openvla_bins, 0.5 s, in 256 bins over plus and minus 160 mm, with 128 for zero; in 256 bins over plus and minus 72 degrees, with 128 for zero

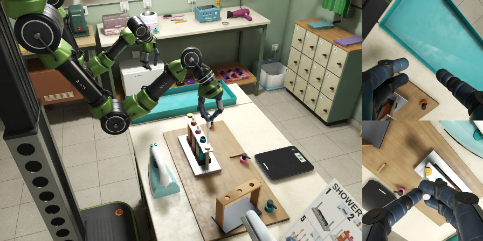R 108 -16 1148, 3 81 59, -92 -21 34, 0, tips 0 -8 146, 12 5 147, -12 9 147. L -152 -287 1587, 4 80 60, 58 -50 64, 36, tips 0 27 145, 12 -26 147, -12 -26 147. Base. Camera 1006, -3 -80 -59

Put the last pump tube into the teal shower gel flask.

119 113 172 127 118 121 0 128 128 128 128 128 128 128 128 128 128 128 128 128 128 128 73 128 128 128 128 128 128 128 128 128 128 128 128
